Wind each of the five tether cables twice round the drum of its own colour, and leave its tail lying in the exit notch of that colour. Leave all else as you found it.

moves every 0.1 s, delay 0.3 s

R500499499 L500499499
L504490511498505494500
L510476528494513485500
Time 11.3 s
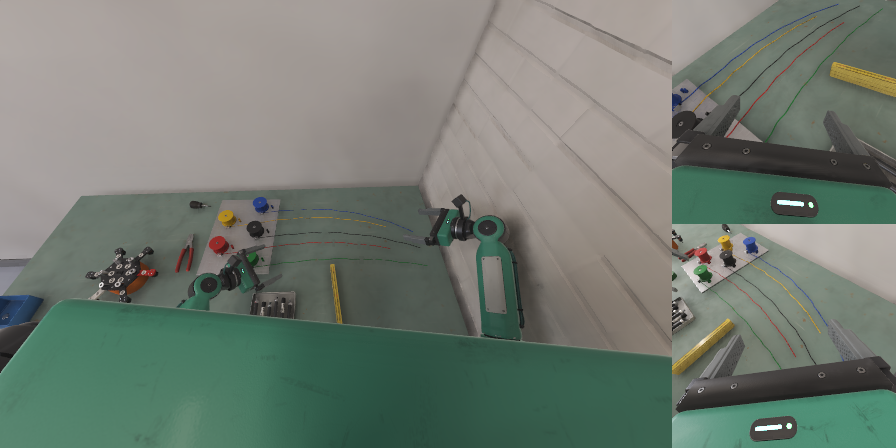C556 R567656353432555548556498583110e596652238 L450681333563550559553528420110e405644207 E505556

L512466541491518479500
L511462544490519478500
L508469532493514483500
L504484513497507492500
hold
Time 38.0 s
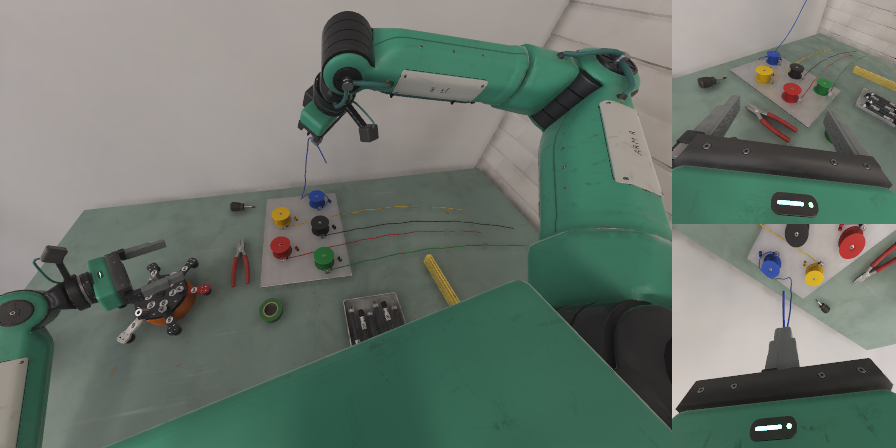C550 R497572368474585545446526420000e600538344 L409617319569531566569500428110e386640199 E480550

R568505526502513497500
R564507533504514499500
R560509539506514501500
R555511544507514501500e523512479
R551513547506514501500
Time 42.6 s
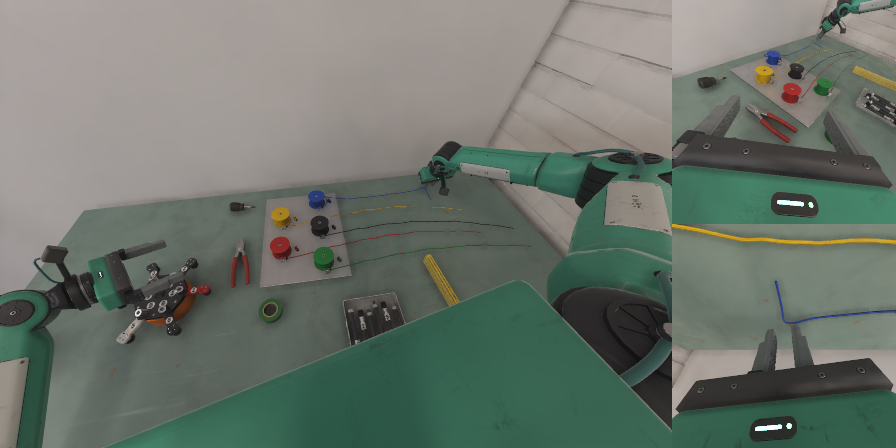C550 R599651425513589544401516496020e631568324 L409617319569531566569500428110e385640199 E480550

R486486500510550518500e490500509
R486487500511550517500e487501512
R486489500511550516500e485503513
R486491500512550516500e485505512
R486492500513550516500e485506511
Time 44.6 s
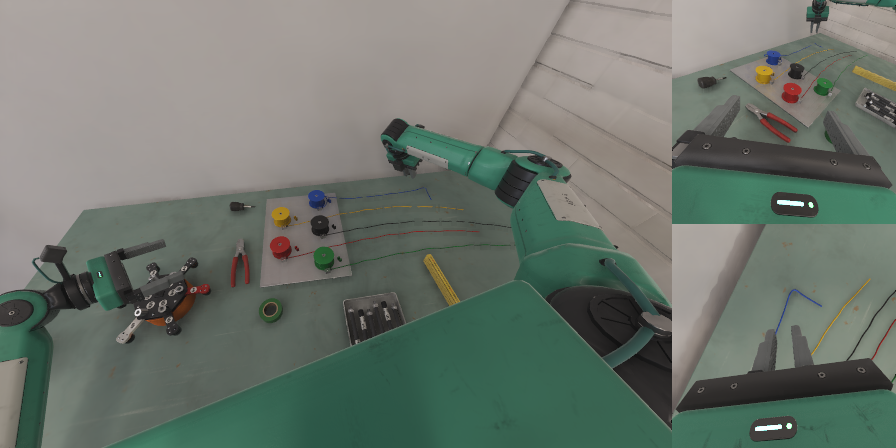C550 R577640424549586516553486416020e606581341 L409616319569531566569500428110e385640199 E480550

hold
hold
hold
hold
hold
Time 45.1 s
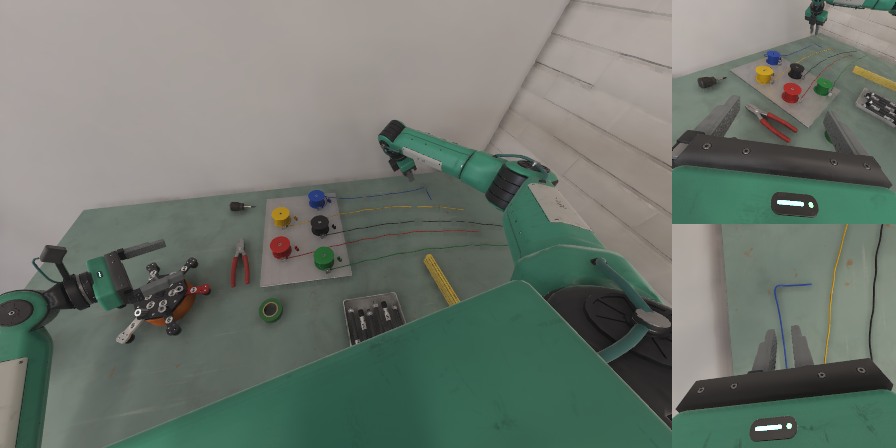C550 R577642423550586512523500403020e604584341 L409616319569531566569500428110e385640199 E480550

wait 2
R517506505499499504500
R533513512497498510500
R536521513495497519500
R527526511494496524500
R518529507496497517500
R510530504499498508500
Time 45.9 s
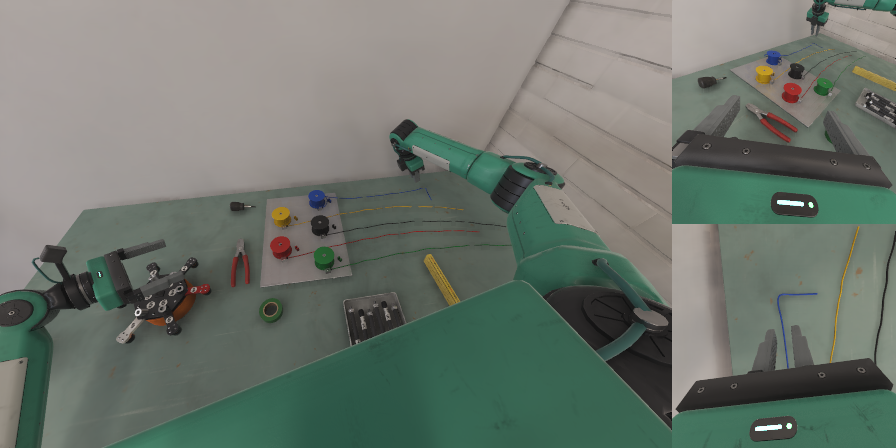C550 R586646426541591510525499403020e607584339 L409616319569531566569500428110e385640199 E480550

R504525501500499503500
R501517499
R500508498
R500502498500500500480
hold
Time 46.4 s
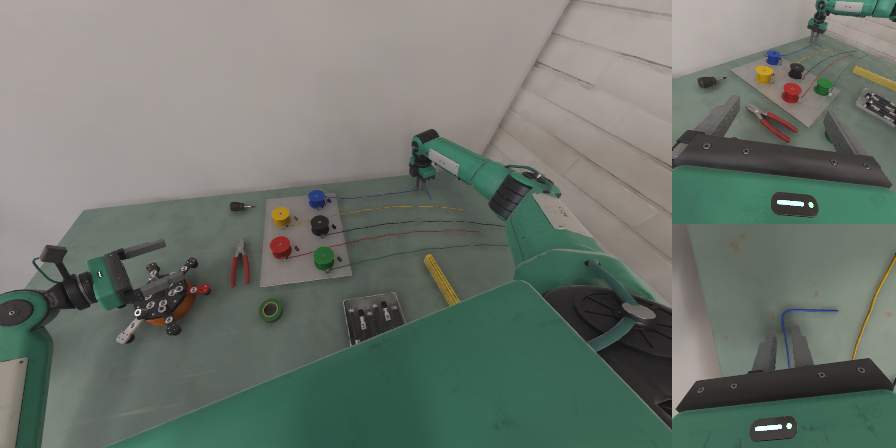C550 R593662429520598506529500404020e607589337 L409616319569531566569500428110e385640198 E480550

hold
R501500499
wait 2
R498481499501500499500
R493460499501499498500
R484445500502496497500
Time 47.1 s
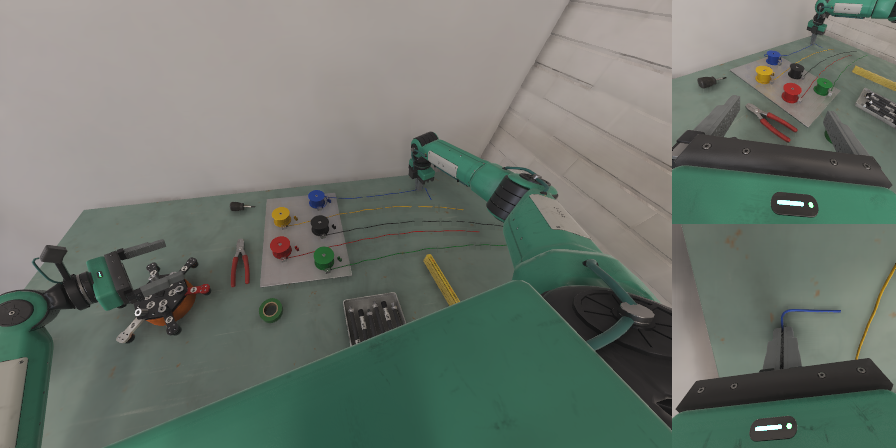C550 R593662429519598506529500404001e606590338 L409616319569531566569500428110e385640199 E480550

R475441500504494495500
R469440501506492494500
R466441502508490494500
R468440502510488495500
R470439501512487496500
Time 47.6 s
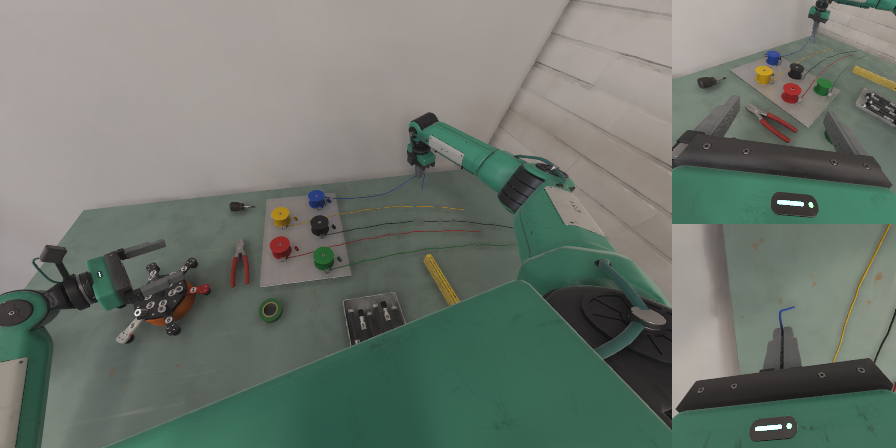C550 R587642429524597511533502406001e610582338 L409616319569531566569500428110e385640199 E480550

R472438500514486499500
R473437499515485501500
R473436499515485504500
R471436500514485506500e506484498
R465440504512483507500e499485502
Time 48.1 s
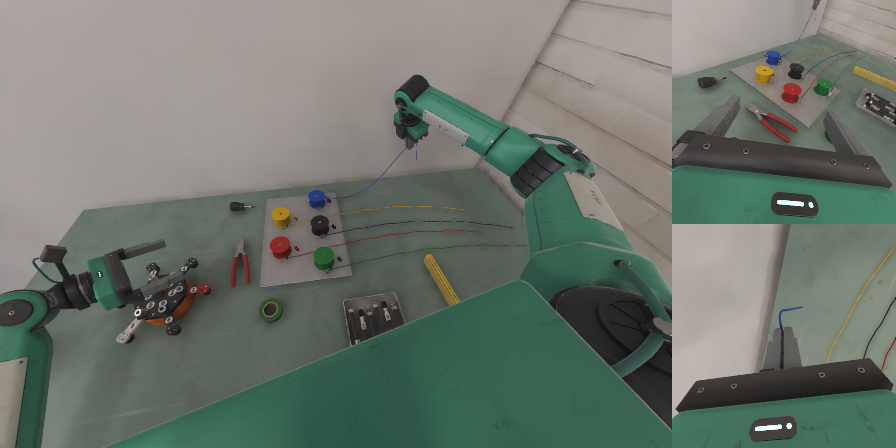C550 R570610431526590535554517418001e613573339 L409616319569531566569500428110e385640199 E480550

R463447507509482506500e492486506
R475468504505488503500
R491488501
hold
hold
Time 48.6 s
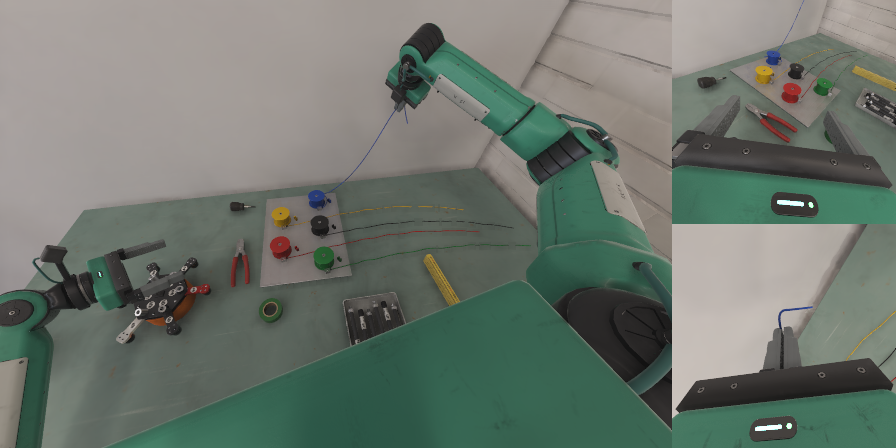C550 R552578433503580560573540444001e614564339 L409617319569531566569500428110e385640199 E480550

hold
hold
R500499498
hold
hold
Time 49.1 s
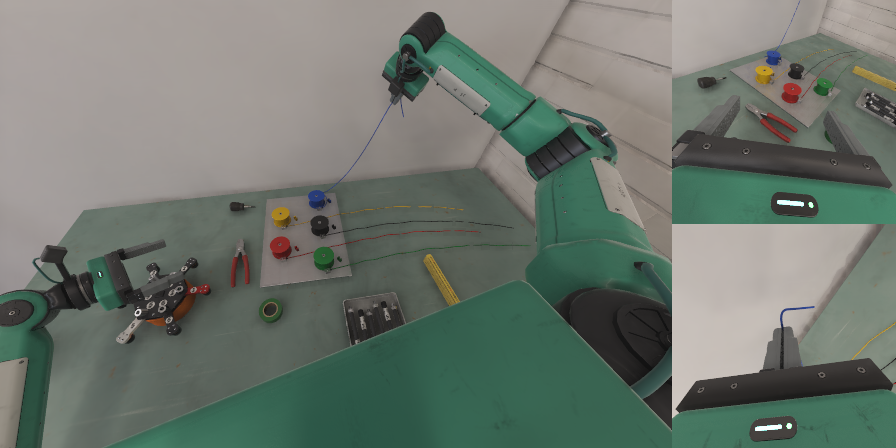C550 R550575433500579562574541447001e613564339 L409617319569531566569500428110e385640199 E480550

hold
hold
hold
hold
hold
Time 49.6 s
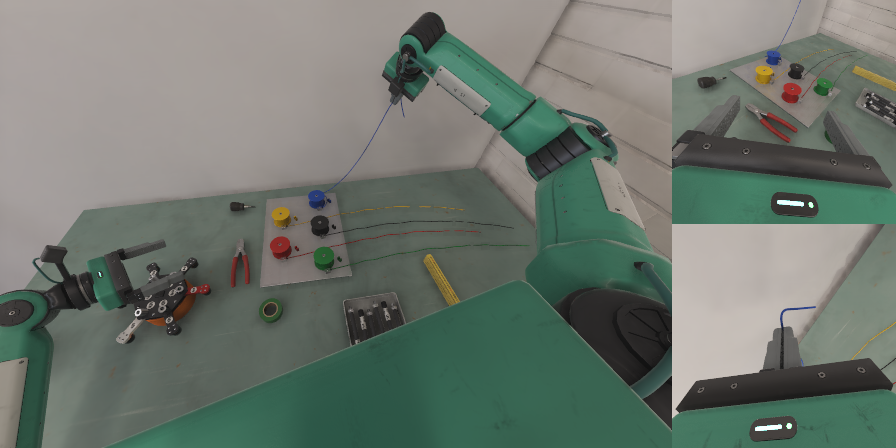C550 R550575433500579562574541447001e614564339 L409617319569531566569500428110e385640199 E480550

hold
hold
hold
R475485507503481491500
R450472515506463482500
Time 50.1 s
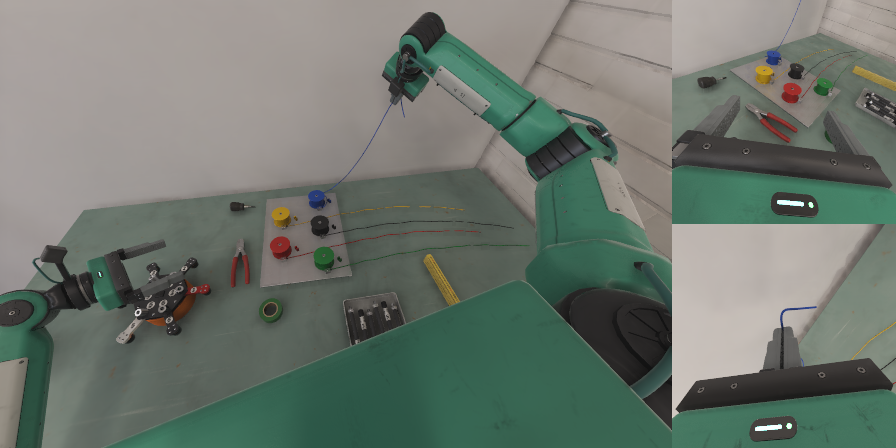C550 R550575433500579561574541447001e614564339 L409617319569531566569500428110e385640199 E480550

R435470514507458477500
R433476508506460476500
R432481498507460475500
R433487490508459474500
R435498485509458473500
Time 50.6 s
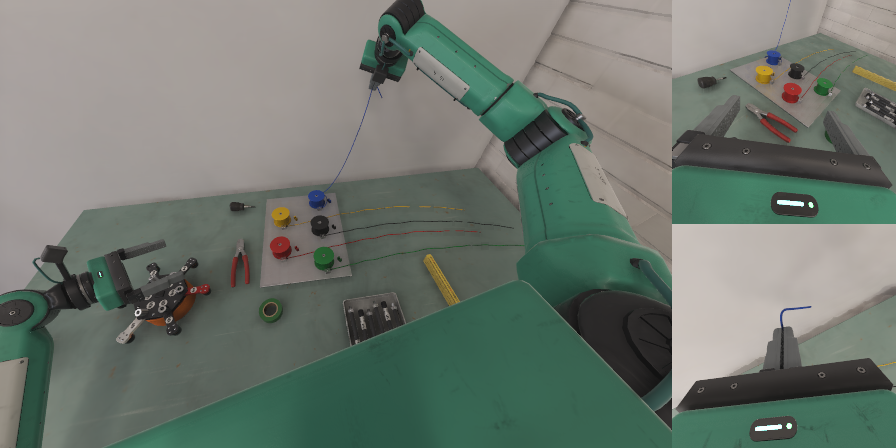C550 R529566439489576564598520493001e603559345 L409617319569531566569500428110e385640199 E480550

R437510484509458473500
R441522486510458473500
R445532488512458473500
R450542490513459473500
R454548490514459473500
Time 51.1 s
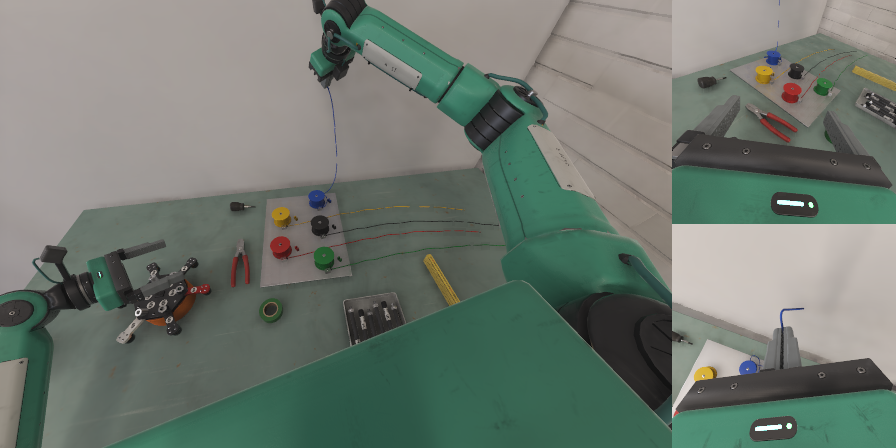C550 R494565434478575562572470562001e583553352 L409617319569531566569500428110e386640199 E480550

R458552487514460473500
R462552481515460473500
R465549471515459473500
R468545463514459474500e488505500
R474539453514459474500
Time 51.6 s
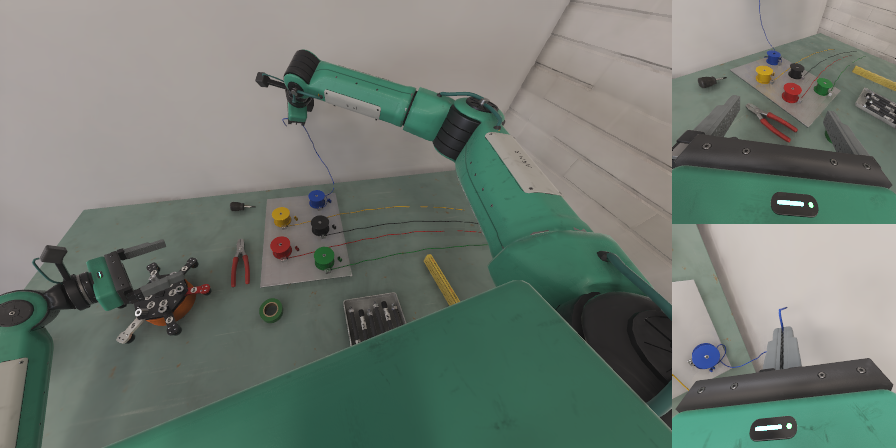C550 R468590428470574560489434575001e569558354 L409617318569531566569500428110e386640198 E480550

R483533445514460474500
R495525438513461475500
R508518435512462475500
R522514435511463475500
R533511439511464476500
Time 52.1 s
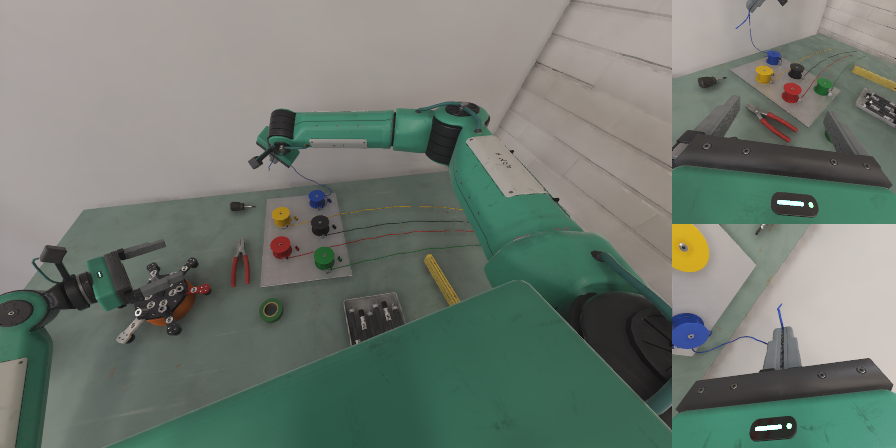C550 R453612404463575554418446519001e564560354 L409617318569531566569499428110e386640198 E480550

R545510447511465476500
R554510455510466476500e536478493
R561509466509467476500e539476490
R567508476509468475500e542474486
R571506489507472476500
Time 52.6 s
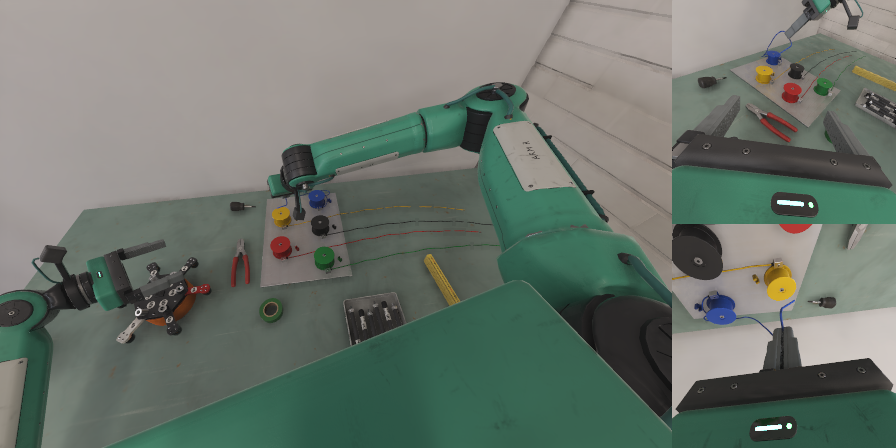C550 R469620373464581546414491450001e576552353 L409617319569531566569499428110e386640199 E480550

R572503502505476477500
R570501515505482481500
R567501525505488485500e545493476
R563501536506496490500e539498477
R556499545507503494500
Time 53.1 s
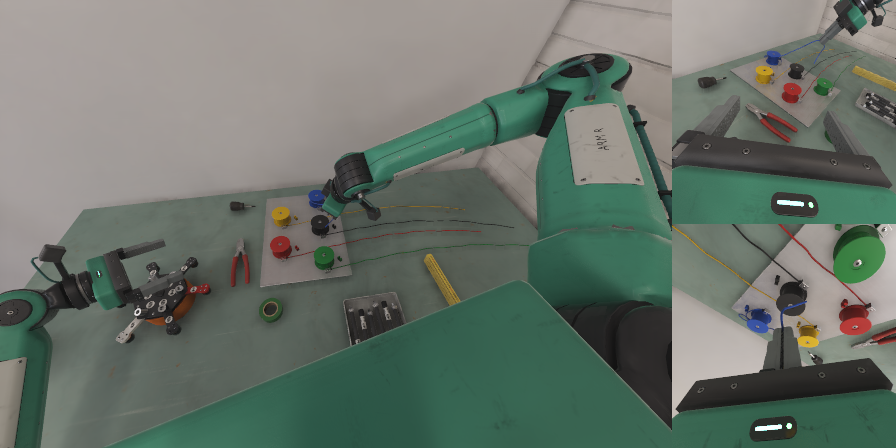C550 R504623366477588542456529415001e600540344 L409616319569531566569500428110e385639199 E480550

R544497554507508499500
R533495561506512502500
R522494565503515505500
R516498564500518507500
R518518551497517507500e482508514
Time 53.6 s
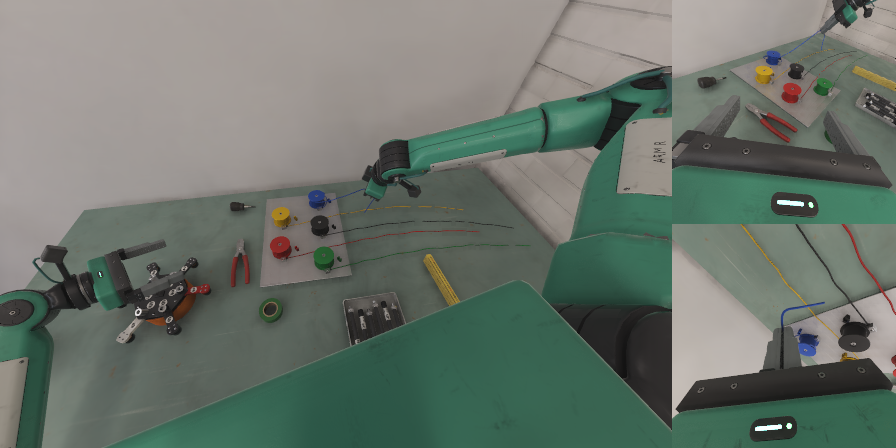C550 R533624389488585552460543419001e620540333 L409617319569531566569500428110e385640199 E480550

R524541534494515505500
R525555518493512503500
R522559509494510502500
R514553505496506502500
R508543504498504501500
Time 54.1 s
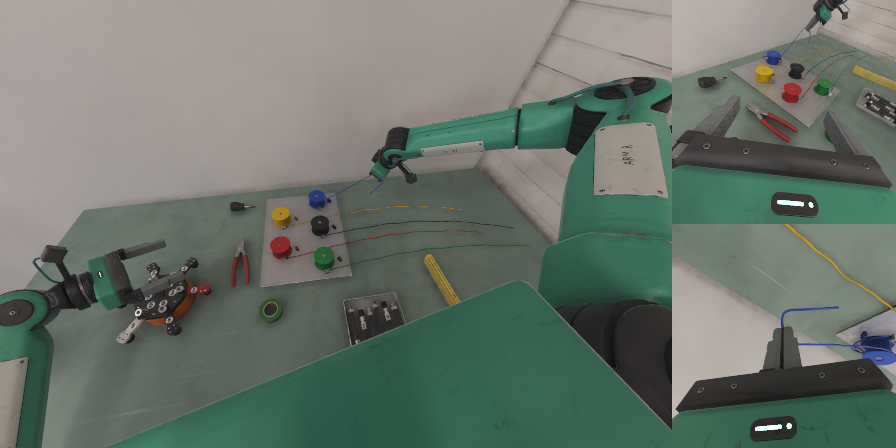C550 R545635415494587550435535432001e615545337 L409617319569531566569500428110e385640199 E480550

R503524501
R501507499
R500499499
hold
hold
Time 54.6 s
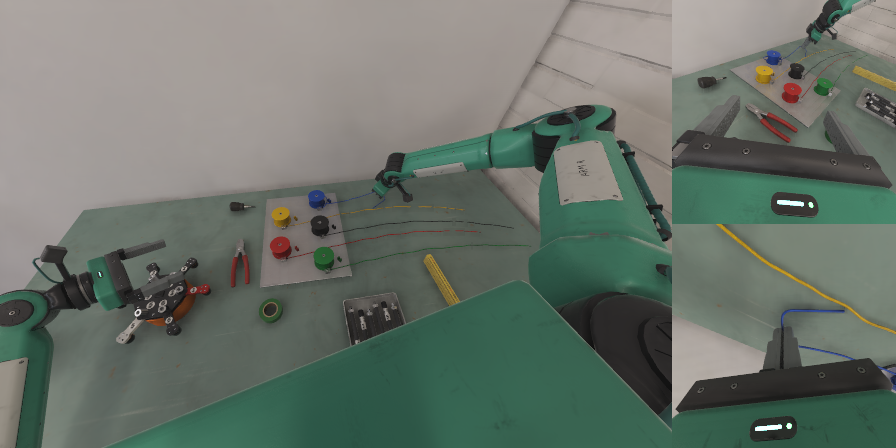C550 R550657417497589545429530436001e610556341 L409617318569531566569500428110e385640198 E480550

hold
hold
R500498500
hold
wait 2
R500499499500500500515
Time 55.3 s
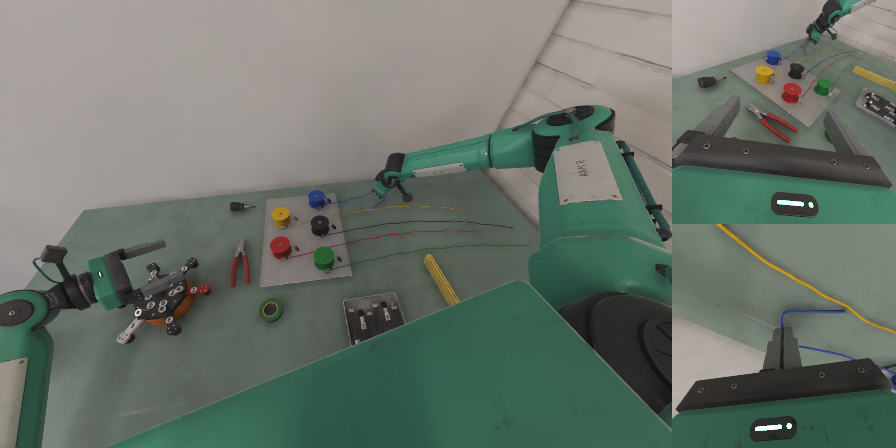C550 R550657418497589545429530436001e610557341 L409617319569531566569500428110e385640199 E480550

hold
hold
hold
R497488498500506502500
R492469496500517507500e501488499
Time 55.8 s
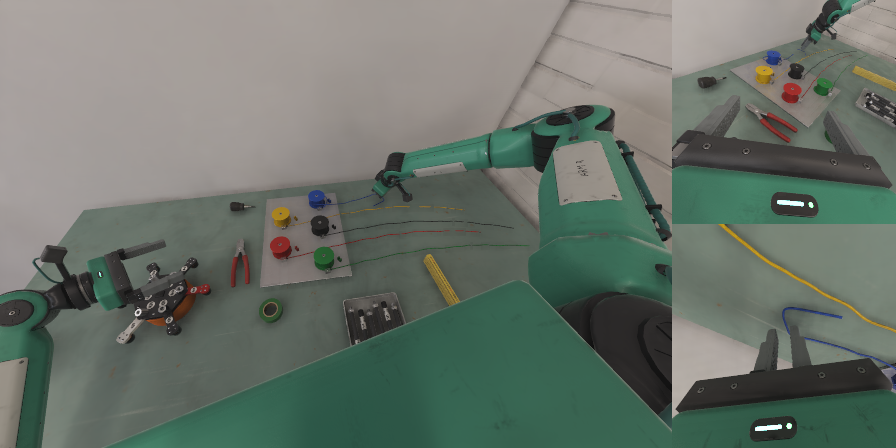C550 R550657418497589545429530436016e610557341 L409617319569531566569500428110e385640199 E480550

R486460495500530512500e497486501
R480466494500542516500
R475475494500549519503
R472480495501552520500
R470482495502552520500e476502512
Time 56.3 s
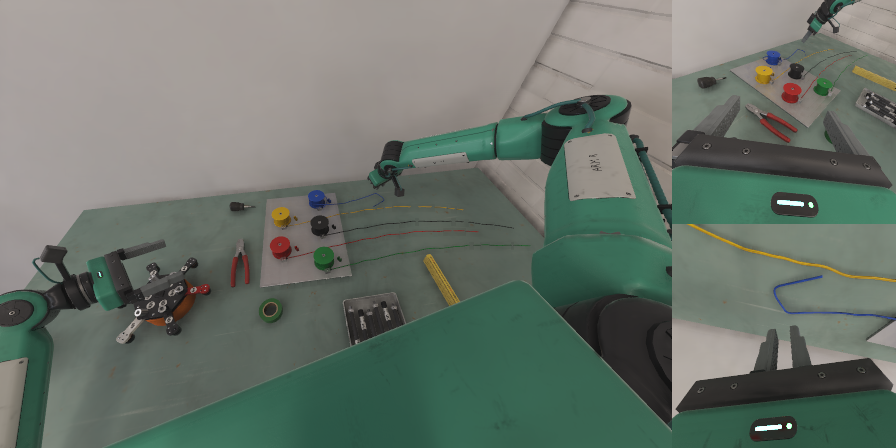C550 R546645417500589546409519463016e611552341 L409616319569531566569500428110e385639199 E480550

R468483495503552520500e472502513
R466486495504552520500e469502513
R464488495505552520500
R464490496506552520503
R465492497506553519500
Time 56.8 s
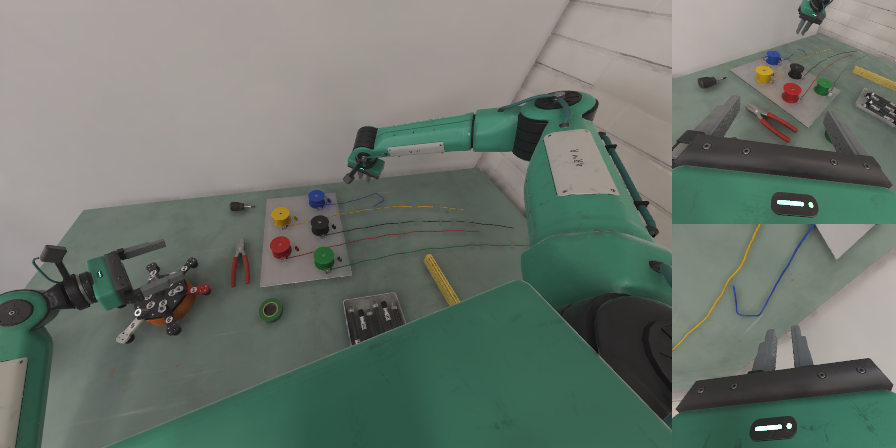C550 R530635414510589544418483554019e601553346 L409616319569531566569500428110e385640199 E480550

R466494496507552519500
R466495496508552518500
R468497497509552518500e461509507
R470499497510552517500
R472501496511552517503
